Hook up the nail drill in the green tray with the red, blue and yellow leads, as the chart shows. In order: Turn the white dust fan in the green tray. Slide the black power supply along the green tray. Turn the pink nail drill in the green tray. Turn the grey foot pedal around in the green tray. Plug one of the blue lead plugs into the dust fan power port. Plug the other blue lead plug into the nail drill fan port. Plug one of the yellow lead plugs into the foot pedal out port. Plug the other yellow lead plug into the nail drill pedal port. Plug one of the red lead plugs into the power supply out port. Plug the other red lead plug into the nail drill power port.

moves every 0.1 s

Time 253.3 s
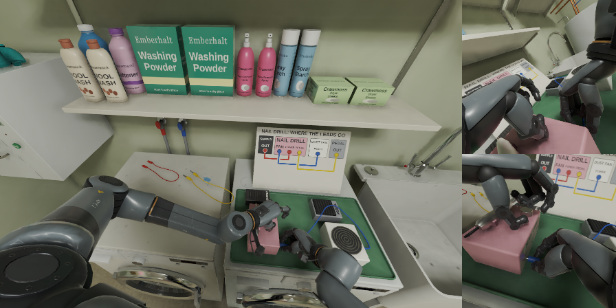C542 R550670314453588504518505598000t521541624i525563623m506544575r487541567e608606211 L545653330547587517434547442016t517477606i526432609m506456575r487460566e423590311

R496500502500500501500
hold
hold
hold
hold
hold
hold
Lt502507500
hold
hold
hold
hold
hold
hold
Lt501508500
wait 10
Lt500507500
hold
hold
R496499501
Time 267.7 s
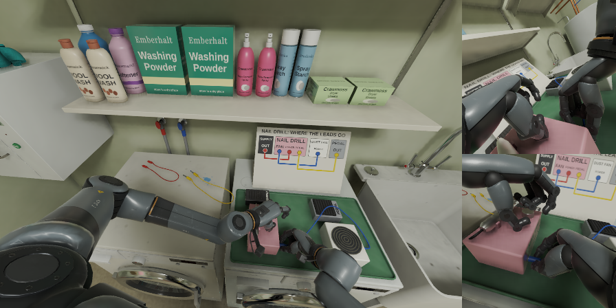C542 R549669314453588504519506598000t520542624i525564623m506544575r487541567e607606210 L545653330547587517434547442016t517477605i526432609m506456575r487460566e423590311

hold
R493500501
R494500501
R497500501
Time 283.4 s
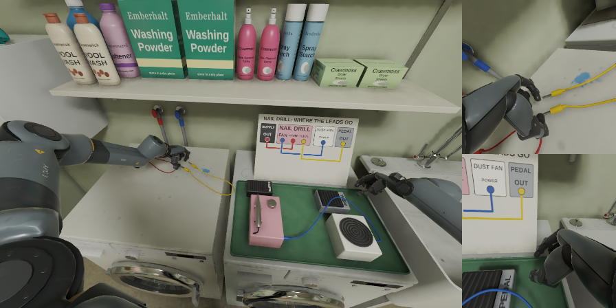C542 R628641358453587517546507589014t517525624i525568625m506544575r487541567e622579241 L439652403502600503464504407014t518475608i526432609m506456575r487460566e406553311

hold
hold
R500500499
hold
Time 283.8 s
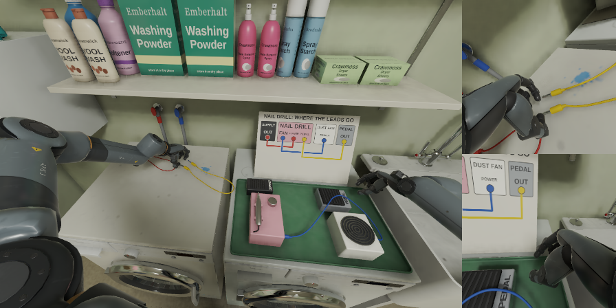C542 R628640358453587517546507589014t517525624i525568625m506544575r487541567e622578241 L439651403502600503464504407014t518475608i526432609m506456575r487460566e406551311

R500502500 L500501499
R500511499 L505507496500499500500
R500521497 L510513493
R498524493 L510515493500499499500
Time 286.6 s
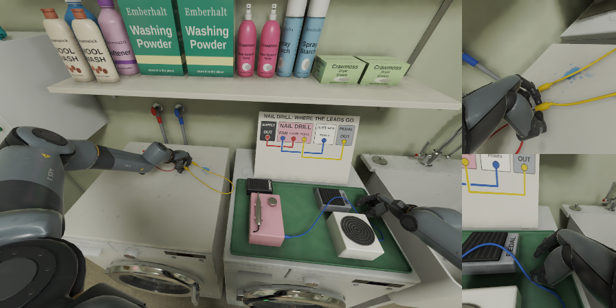C542 R625652341453586517546507589014t517525624i525568625m506544575r487541567e625580226 L442658400502600503466504406003t517469607i525444608m506456573r487459565e407556312

Lt501493498i500506497m500500497r500500497
Lm500500497r500500497
Lm500500497
L500500500i499506497m500500497r500500497
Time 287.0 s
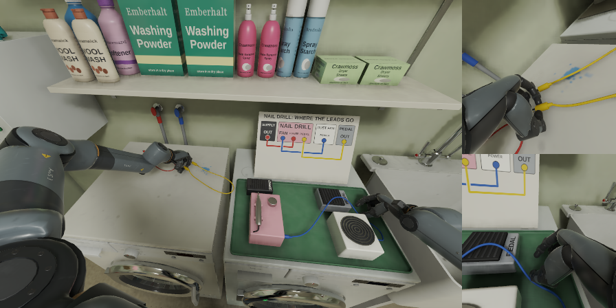C542 R625652341453586517546507589014t517525624i525568625m506544575r487541567e625580226 L443659400503600503466504406002t517468607i525444608m506456569r487459562e407556312

R497500500 L500492500m500500497r500500497
R493500499 L501481499501500500500
R491499497 L505469494505500498500m500500497r500499498
R490498496 L511461487509500496500
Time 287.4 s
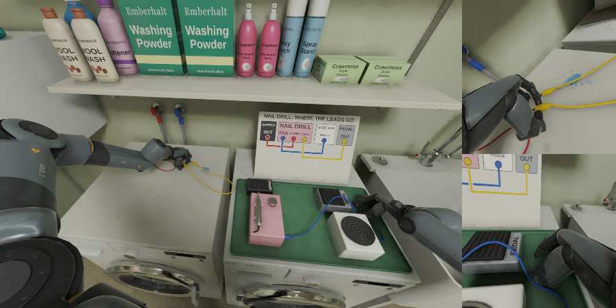C542 R623652340453587517546507589014t517525624i525568625m506544575r487541567e625580225 L444651399503600506466507406002t517468607i525445608m506456566r487459559e404551309

R493498497 L516456482513500495500
R497499498 L520455479516500494500m500499498r500499498
R501495500 L524459476518500494500
R504490503 L528464474519500493500e483497476
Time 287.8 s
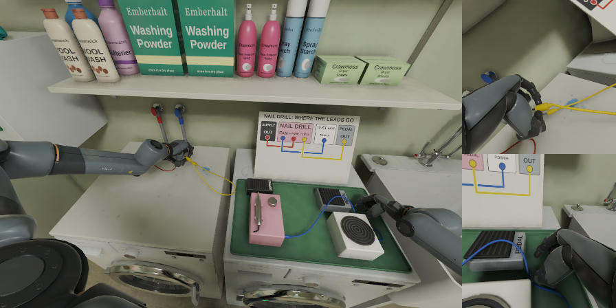C542 R621651340453586517546507589014t517525624i525568625m506544575r487541567e625579224 L452633392511595528468530410002t516468607i525445608m506455564r487458557e393548296

R505482504e503489502 L532471471519500493500
R505476504e504485501 L535478468518500493500
R504470504 L536484466518500492500
R503467504 L535487467518500492500
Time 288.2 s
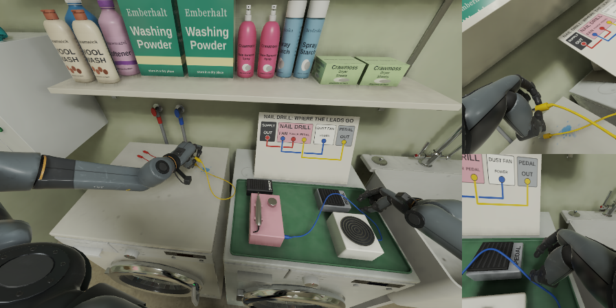C542 R623642341453587517546507589014t517525624i525568625m506544575r487541567e626575224 L466622379519583553472556422002t516468607i525445608m506455563r486458556e390548292

R502464504 L531489472516500493500
R502465504 L525492478513500495500
R501479502 L514496487508500497500
R500491502
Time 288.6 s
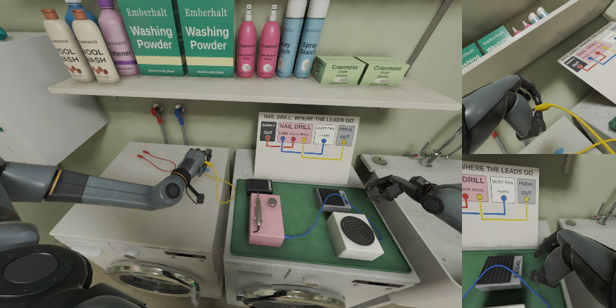C542 R624628343453587517546507589014t517525624i525568625m506544575r487541567e628569224 L477618371524569568477572434002t516468607i525445608m506455563r486458556e391553294

hold
hold
R487497503498500502500t500498500i500502500
R472492506495501504500
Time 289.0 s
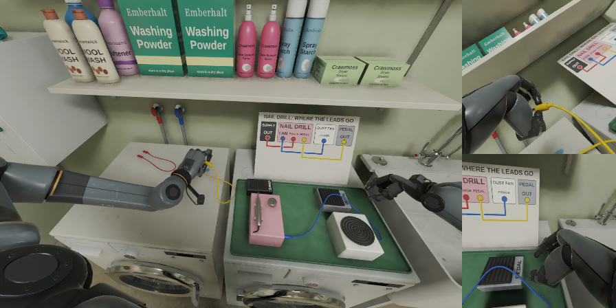C542 R622628343452586516546509589014t517525624i525568625m506544575r487541567e628569225 L477618371525569568477572435002t516468607i525445608m506455563r486458556e391553294

R457487510492501506500 L500500500
R447484513490501507500
R442484515490500507500e496502527 L500500500
R441487515490500507500
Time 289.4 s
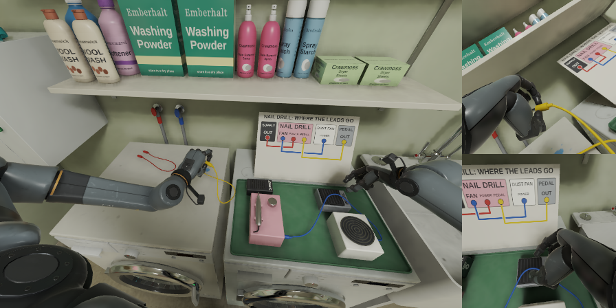C542 R601621348444583506545524586017t516523624i526569625m506544575r487541567e627570233 L477618371525569568477572435002t516468607i525445608m506455563r486458556e391553294

R441491514490501507500
R440494514491501507500
R439496514492500507500
R438499514492500506500
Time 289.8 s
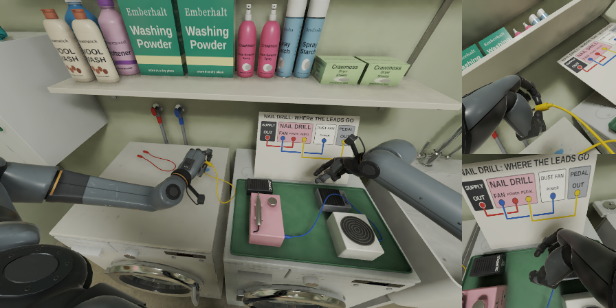C542 R575618353436577495543541581017t517523624i526569625m506544575r487541567e621574247 L477618371525569568477572435002t516468607i525445608m506455563r486458556e391553294

R439499514493501505500e480507536
R439499514493501505500e478504536
R439497514493501506500
R439497513492501506500
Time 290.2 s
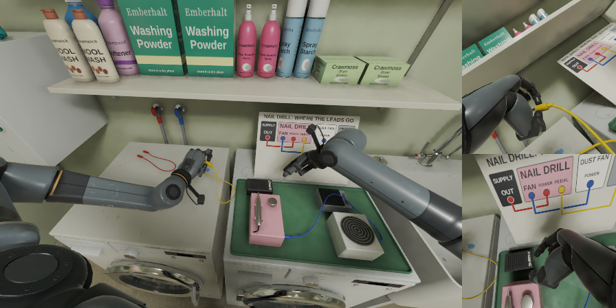C542 R548617359430570488540553575017t517523624i526569625m506544575r487541567e611577263 L477618370525569568477572435002t516468607i525445608m506455563r486458556e391553294

R440496514492501506500
R440496514492501506500
R440495514491501507500
R440494513491501507500e458496531
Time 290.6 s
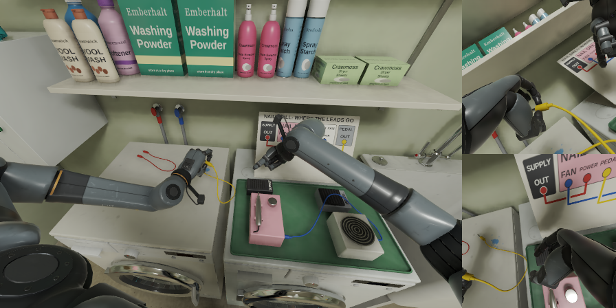C542 R522615364424561480535566567017t517523624i526569625m506544575r487541567e596578278 L477618370524569568477572435002t516468607i525445608m506455563r486458556e391553294

R441494513490501508500e456492528
R444494512490501508500
R454495510492501506500
R466496508495501504500
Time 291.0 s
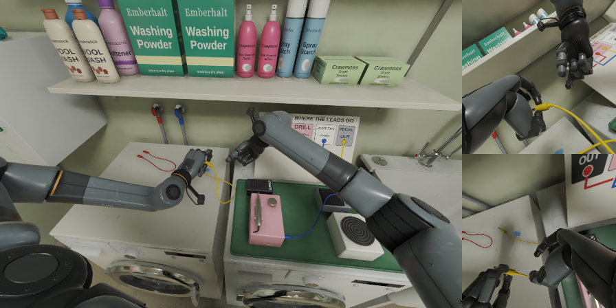C542 R498613369418549472528578556017t517523624i526569625m506544575r487541567e577575288 L477618370525569568477572435002t516468607i525445608m506455563r486458556e391554294

R483498504497501502500
hold
R501499500
hold
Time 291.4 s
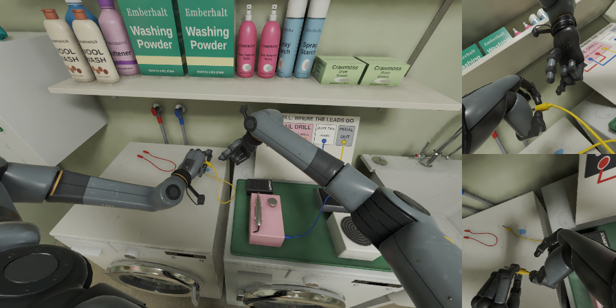C542 R493612370417547471527580553017t517523624i526569625m506544575r487541567e572574290 L477618370525569568477572435002t516468607i525445608m506455563r486458556e391554294

hold
R491503495501501502500
R483507490502502504500
R479509489502502504500
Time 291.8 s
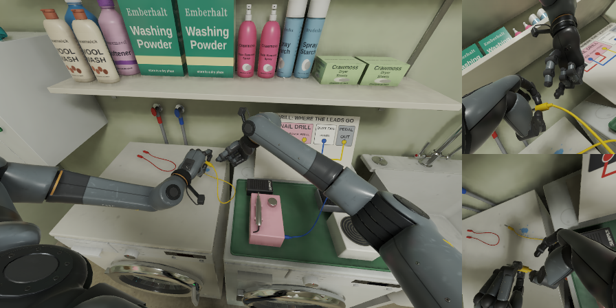C542 R490613368415545473526580554017t517523624i526569625m506544575r487541567e573576288 L477618370525569568477572435002t516468607i525445608m506455563r486458556e391554294

R481509490502502504500
R483508493
R488506496
R494503498
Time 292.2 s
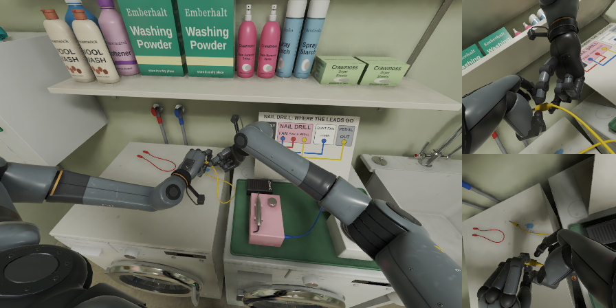C542 R483617365413542475524580555017t517523624i526569625m506544575r487541567e571580287 L477618370525569568477572435002t516468607i525445608m506455563r486458556e391554294

R498501499
hold
hold
hold
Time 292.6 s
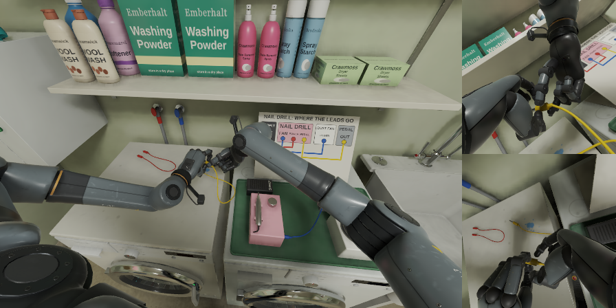C542 R482617365413542476524580555017t517523624i526569625m506544575r487541567e571580287 L477618370525569568477572435002t516468607i525445608m506455563r486458556e391554294

hold
Rt504509501i500495500 Lt503493498i500506498r500499500
Rt504510501i499490498
Rt504511500i499490497
Rt502513498i499490497
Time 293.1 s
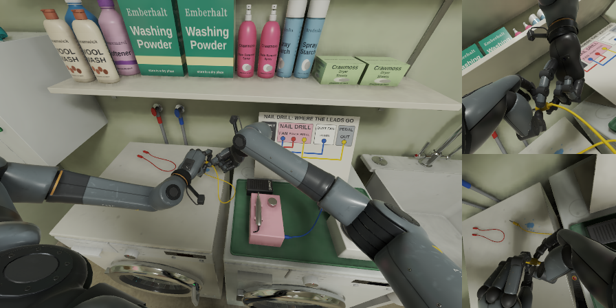C542 R482617365413542476524580555004t520532624i525561623m506544575r487541567e571580287 L477618370525569568477572435002t517468607i525444609m506455563r486457556e391554294

Ri499490496
Rt502513497i499490496
Rt503518495
Rt504519494
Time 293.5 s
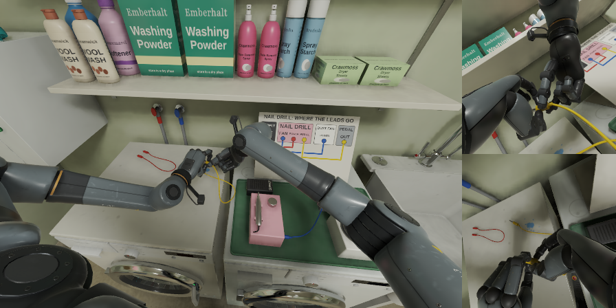C542 R482617365413542475524580555000t521536624i525561623m506544575r487541567e571580287 L477618370525569568477572435002t517468607i525444609m506455563r486457556e391554294

Rt504519494
Rt504520493
hold
hold
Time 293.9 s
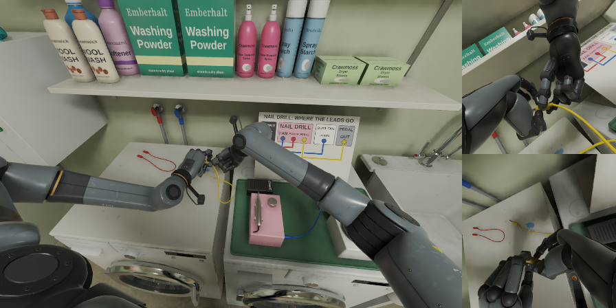C542 R482617365413542475524580555000t521539624i525563623m506544575r487541567e571580287 L477618371525569568477572435002t517468607i525444609m506455563r486457556e391554294

hold
Lt501496498i499505497
Lt500499499i500502499
Lt500501500i500499500
Lt500501500i500498500
